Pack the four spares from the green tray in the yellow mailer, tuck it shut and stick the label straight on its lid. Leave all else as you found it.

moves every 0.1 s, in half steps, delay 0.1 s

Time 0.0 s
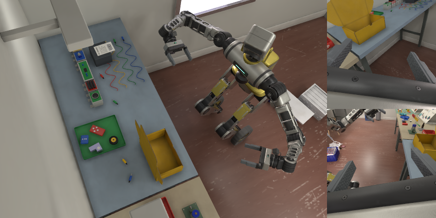C561 R548835510547518414417475450110e558854613 L622850384408520534539537584110e709876414

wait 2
L496500501501500498500
L490500505504500495500
L484500510504500493500e490498493
L479500513505502489500e484498491
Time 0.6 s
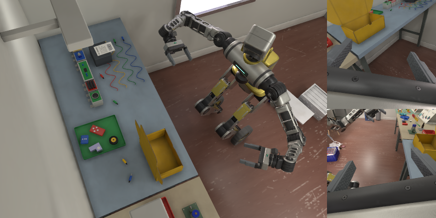C561 R548835510547518414417475450110e558854613 L620850385409523534540534585110e709876413

L474502515507502485500e481492486
L470500516507500483500e482488484
L467500519508498481500e480488483
L464500520508496480500e478484483
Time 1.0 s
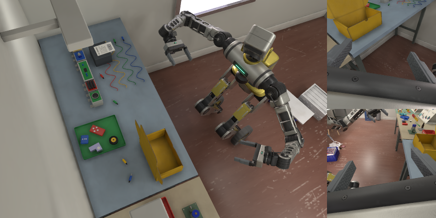C561 R548835510547518414417475450110e558854613 L615850388412530536544526586110e705874411

L462500522508494475500e476480482
L463498520508490473500e477476480
L464498520506486473500e477474480
L467496519506484473500
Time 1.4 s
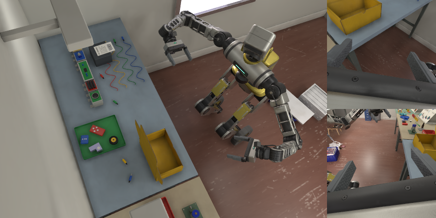C561 R548835510547518414417475450110e558854613 L606850393418547532541511590110e699868406

L470494516504480474500
L474494511503476476500
L477492508501472475500e482462484
L479490502501468477500e486456485
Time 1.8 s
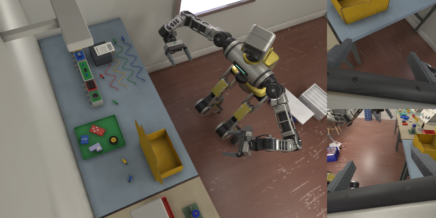C561 R548835510547518414417475450110e558854613 L600848396424562519526502596110e694861402

L484488499500464481500e489456488
L489488495498462485500e497454491
L495484490497460489500e496456493
L498480485496458493500e495460494
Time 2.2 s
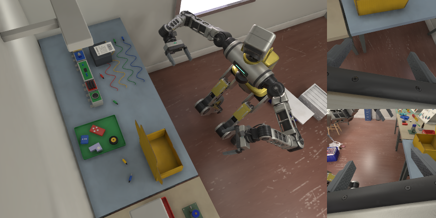C561 R548835510547518414417475450110e558854613 L597846395429571500502502600110e692853400

L501478484497458497500e503460497
L503478482496458501500e507460498
Re500498500 L506476481497458503500e506464500
L510476480496460507500e508468502
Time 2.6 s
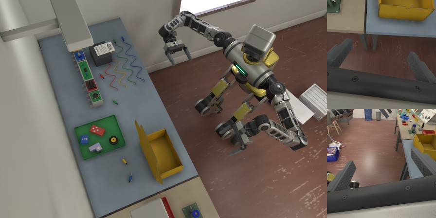C561 R548835510547518414417475450110e558854613 L597841391434571476471505595110e692844399

L512476481495464509500e507470504
L512478481497468510500e511476504
L512478483497470510500e505476504
L511478485496472511500e505478504
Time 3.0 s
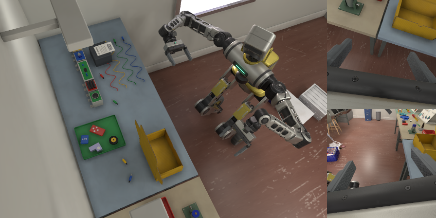C561 R548835510547518414417475450110e558854613 L600836387438566457446504584110e694838400

L510480486496478511500e507482504
L510484488497482510500e507484504
L509488492498486508500e505488504
L508490494498490506500e506496502
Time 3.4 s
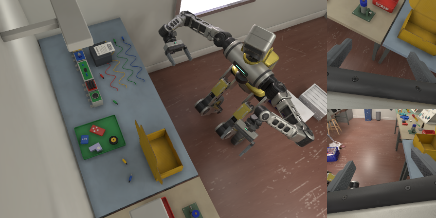C561 R548835510547518414417475450110e558854613 L602832384441560446433501574110e696834401

L506494495499494504500e504498501
L501498498499496502500e502496501
hold
hold
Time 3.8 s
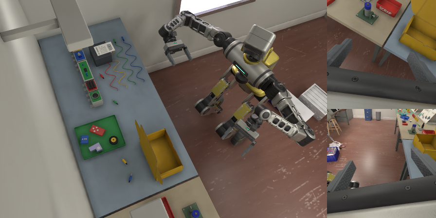C561 R548835510547518414417475450110e558854613 L603831384442559443430500571110e697833401

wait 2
R500502500
R501506498505500497500
R502512494511502497500
R500516492516504496500
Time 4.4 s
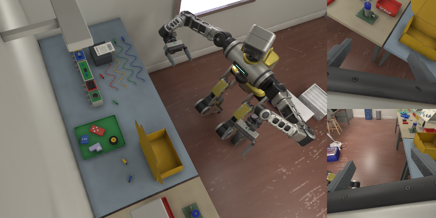C561 R548836510547520414417477449110e558854613 L603831384442559443430500571110e696833401

R501522490521506494500e490508486
R500528487525508493500e486512479
R497532482530510492500
R493532481534514492500
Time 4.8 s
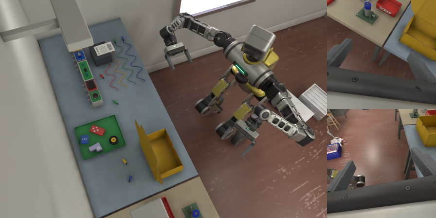C561 R548841507544532416414489451110e556855610 L603831384442559443430500571110e696833401

R490532478538520493500
R486532477538524493500
R480528475537530495500
R475524473537538497500
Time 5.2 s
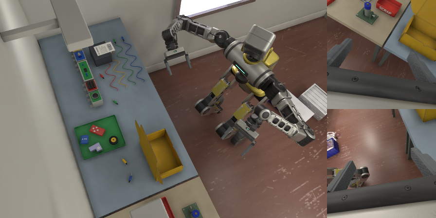C561 R545849501532555423406509468110e550855602 L603831384443559443430500571110e696833401

R468516474534544500500
R466510475530548503500
R464504474526552504500e477472459
R461496476521554506500e480462464
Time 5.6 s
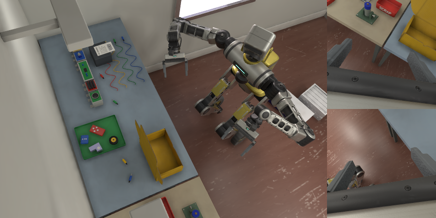C561 R539851497509571430401512499110e546852596 L603831384443559443430500571110e696833401

R458484479514556509500e481464465
R460474481507556512500e484464464
R461466484500556515500e489462467
R464458487493552515500e492456470
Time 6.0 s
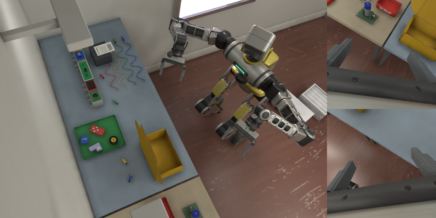C561 R529846492472575441411502545110e541842586 L603831384442559443430500571110e696833401

R467454490490546514500e494462477
R473454492487542515500e496464478
R478458495485536514500e499468483
R484460497486528512500e500472485
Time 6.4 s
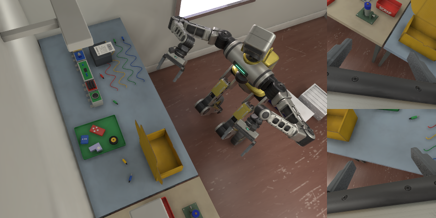C561 R523838490448567447427498569110e540836582 L603831384443559443430500571110e696833401

R488468498489522509500e501476490
R492476498491514508500
R496486499494508505500
hold
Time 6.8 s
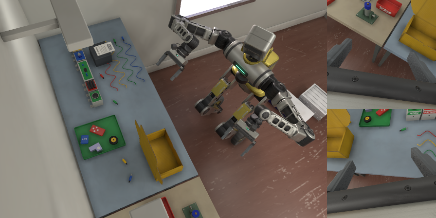C561 R521831490436559450438499579110e540831580 L603831384443559443430500571110e696833401

hold
hold
R498496499 L500496500
R498486499e501484502 L500486500e500486500
R500470500e499468502 L500470500e500470500
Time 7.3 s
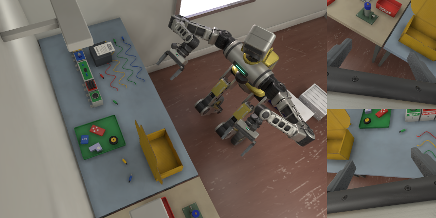C561 R521830490436559451439500579110e540831579 L603830384442559443430500571110e696833401

R502456501e500458500 L502456501e500458500
R502450501e499456498 L500450500e496456499
R500452500e501456498 L500452500e496456499
R500460500e500458500 L500460500e500458500
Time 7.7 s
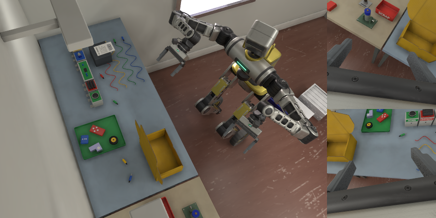C561 R521819490436559451439500579110e540820579 L603819384442559443430500571110e696822401

R500460500e499460502 L500460500e502458501
R500460500e500460500 L500460500e500458500
R500458500e500458500 L500458500e500460500
R500460500e500460500 L500460500e500460500
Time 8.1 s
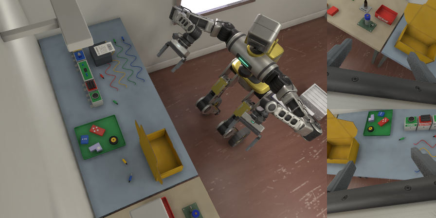C561 R521812490436559451439500579110e540813579 L603811384442559443430500571110e696815401

R500468500e499464502 L500468500e504462501
R500484500e501476504 L500484500e506474502
hold
hold
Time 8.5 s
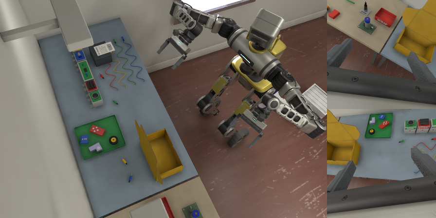C561 R521806490436559451439500579110e540805580 L603806384442559443430500571110e697807401

hold
hold
B501500501
B508500503
B519500507
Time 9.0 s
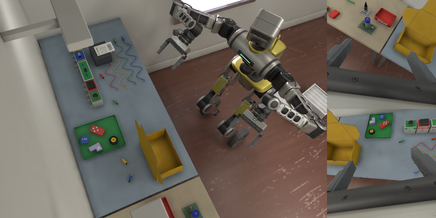C561 R521806489436559450439500579110e540805580 L603806384443559443430500571110e697808401

B531500512
B542501517
B551501521
R499502496 B558501523
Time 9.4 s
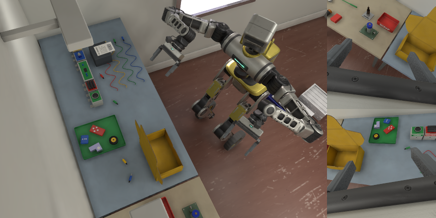C561 R509806472439559447435500576110e523805563 L596806370445559440426500567110e689808392

L501502498 B562501525
B564502526
B564502526
B562502525
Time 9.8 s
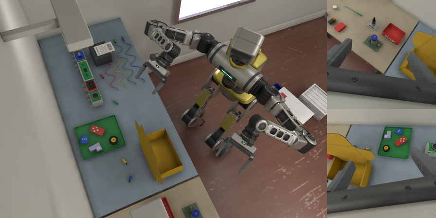C561 R494806447442559443430500571110e505805542 L588806352450559437422500562110e680808382

B558501524
L500498500 B552501521
B543501517
R501498502 L499498502 B532500513
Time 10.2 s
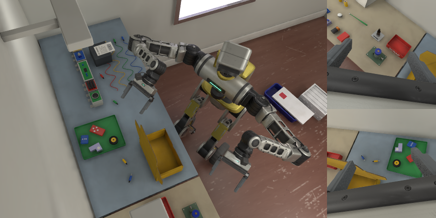C561 R479806418447559439425500566110e481805510 L579806330455559433417500556110e668808366

B521500509
R501498504 B510500504
hold
R501498502
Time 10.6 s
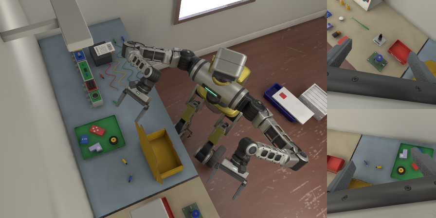C561 R476806412448559438424500565110e476805504 L578806325456559432416500555110e666808362

hold
hold
hold
hold
R491518501500498500500
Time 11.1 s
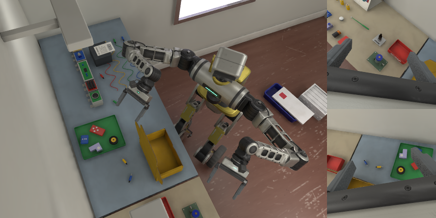C561 R476806413448559438424500565110e476805505 L578806326456559432416500555110e666808363

R479538502502496499500
R465560504503492497500
R457576504503490497500
R453586504502490499500
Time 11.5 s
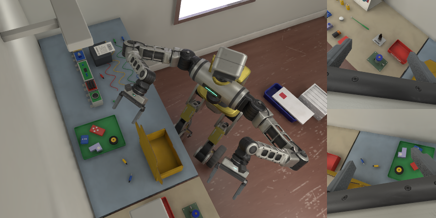C561 R471816413451561437421500561110e476810509 L578806326456559432416500555110e666808363

R452588506502490499500
R454584507505490497500
R456576506503490497500
R466560502502492499500
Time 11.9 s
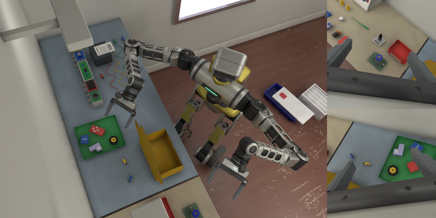C561 R459836415458563435416500554110e477820520 L578806326456559432416500555110e666808363

R478542504502496499500
R489520501
hold
hold
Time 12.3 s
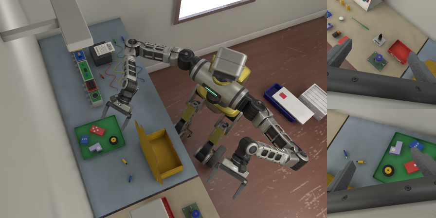C561 R456842415460564435415500553110e478821521 L578806326456559432416500555110e666808363

hold
hold
hold
R502498501
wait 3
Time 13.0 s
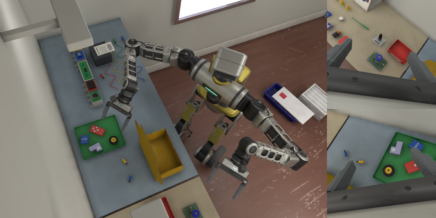C561 R457842415460564435415500553110e478821521 L578806326456559432416500555110e666808363

R498522499500498500481
R496548499500498500460e502506507
R494578498
R495594496500500500497
